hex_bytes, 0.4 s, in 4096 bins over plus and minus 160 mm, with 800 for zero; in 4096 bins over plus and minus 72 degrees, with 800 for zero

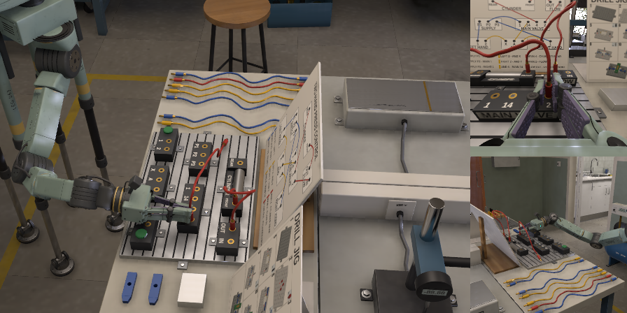R -142 1123 1015, 98 17 -9, -10 0 -100, 12. Base. Camera 1199, -1 68 73, 100 2 0

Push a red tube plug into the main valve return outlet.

8198007FA800800800C63800800800
